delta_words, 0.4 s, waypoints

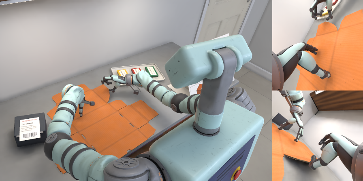R -79 812 990, -72 67 -17, -68 -73 0, 28, tips 13 11 91, 13 67 91, 5 37 63. L -179 844 857, 3 100 2, 6 2 -100, 78, tips 14 6 103, 18 -89 104, 6 -80 107. Base. Camera 1669, 7 63 77, 99 -10 0

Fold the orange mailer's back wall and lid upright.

R right 26 down 11 away 17 tipnear 15 cw 6 tipright 2 close 9t500505500i501492500m500500500 L right 34 up 6 near 63 tipaway 4 ccw 10 tipright 11 open 2t499504500m498491499
